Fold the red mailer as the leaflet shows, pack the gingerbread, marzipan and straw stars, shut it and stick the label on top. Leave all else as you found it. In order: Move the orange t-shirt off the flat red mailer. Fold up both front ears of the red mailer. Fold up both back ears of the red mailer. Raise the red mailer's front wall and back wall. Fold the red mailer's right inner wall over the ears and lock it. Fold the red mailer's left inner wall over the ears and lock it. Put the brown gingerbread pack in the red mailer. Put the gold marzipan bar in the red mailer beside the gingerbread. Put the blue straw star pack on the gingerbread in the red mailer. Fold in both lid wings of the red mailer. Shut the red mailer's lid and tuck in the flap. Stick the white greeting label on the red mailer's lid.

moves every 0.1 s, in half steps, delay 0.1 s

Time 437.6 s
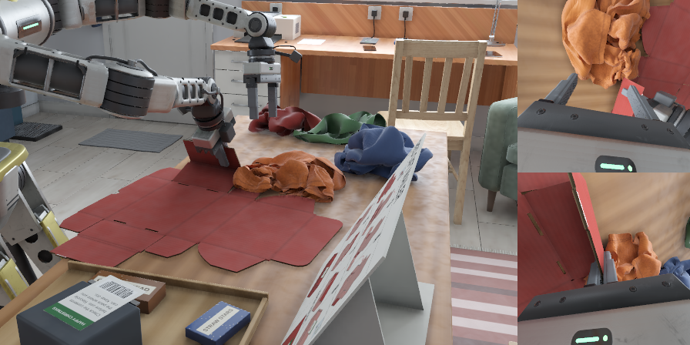C520 R475618591523587543540451577003e439555501 L498595608504597477454482413090e430529648

R494488491522500488500
R494488491524500489500
R495488489524500489500
R495488489524500489500
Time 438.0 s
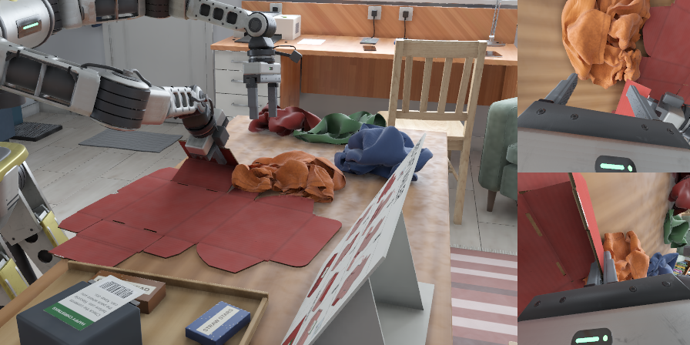C520 R474616589530577557535436568003e438557490 L498595608504597477454482413090e430529648

R493490488523500487500
R493490488523500487500
R493492488524500489500
R494494487521500490500
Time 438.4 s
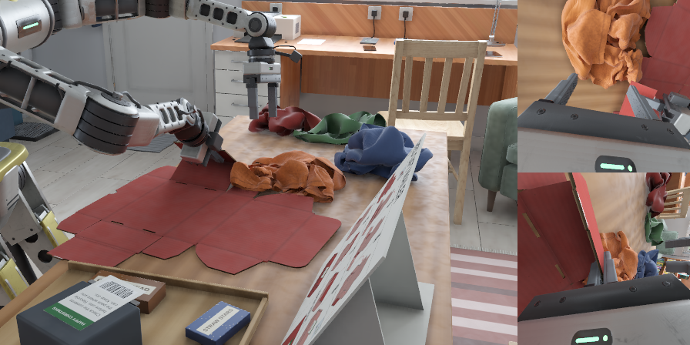C520 R473613586537563569529422556003e434564480 L498595608504597477454482413090e430529648

R496496492514500493500
hold
hold
hold
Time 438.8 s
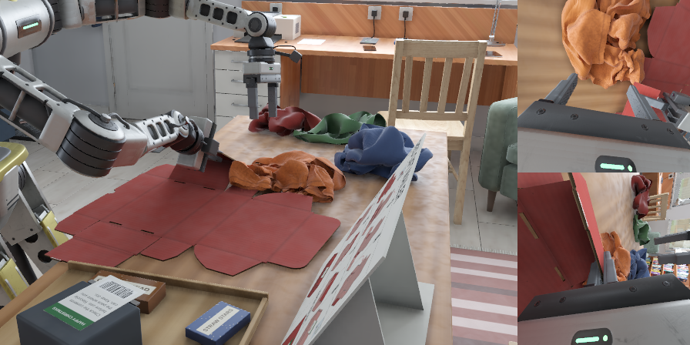C520 R472612585539553575524415547003e430570475 L498595608504597477454482413090e430529648

hold
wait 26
L492508476505500503504
L485516450509502508507
L481518437512502510500
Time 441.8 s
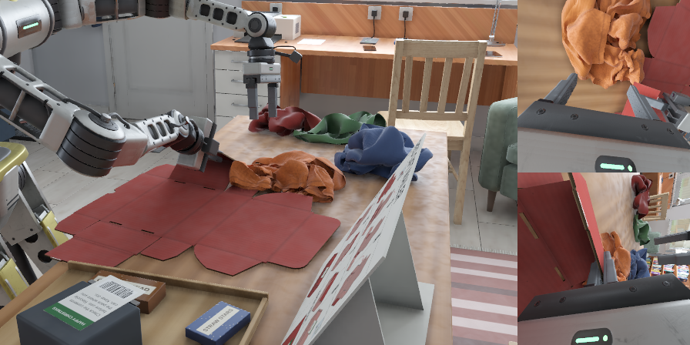C520 R472612585539553575525415547003e430570475 L497596606503598479454483413094e431529647

L482518440512502510500
L482518440511502512500e528498447
L482518440510502511500
L483518441511502509500
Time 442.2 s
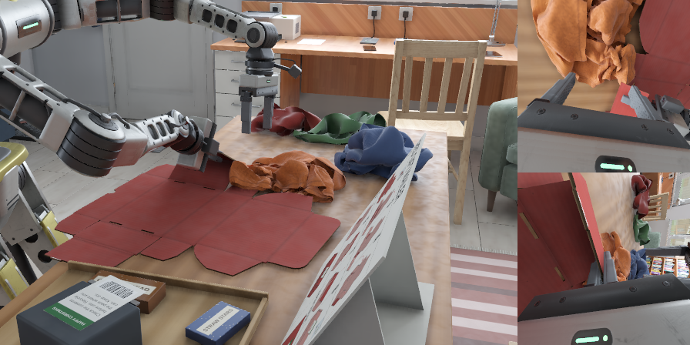C520 R472613585539553575525415547003e430570475 L493600593495599487454486412097e437529637

L482524443509502508500
L486536452
L488548463502500501500
L492558480
